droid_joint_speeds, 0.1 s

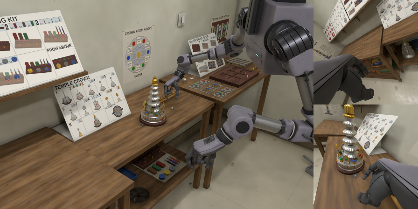R joints -12 52 75 95 -50 -32, 349 -515 84, -13 40 -91, 99 13 -9, 23, tips 15 20 124, 23 72 125, 5 44 74, -11 40 66, -27 37 59. L joints -34 4 138 0 -63 0, 297 288 197, 6 6 -100, -100 5 -5, 40, tips 15 -19 124, 23 -75 125, 5 -74 125, -11 -40 66, -27 -38 59. Torso joints 660. Base. Camera 499 1170 888, -3 -89 -45, -100 1 5

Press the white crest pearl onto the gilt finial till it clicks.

[0.36, -0.24, -0.76, 0.13, -0.19, -0.66, 0.76, 0.000, 0.000, 0.000, 0.000, 0.000, 0.000, 0.000, 0.000, 0.000, 0.000, 0.000, 0.000, 0.000, 0.000, 0.000, 0.00, -0.01, 0.00, 0.00, 0.00, -0.01, 0.58, 0.000, 0.000, 0.000, 0.000, 0.000, 0.000, 0.000, 0.000, 0.000, 0.000, 0.000, 0.000, 0.000, 0.000, 0.000, 0.000, 0.000, 0.000, 0.00]
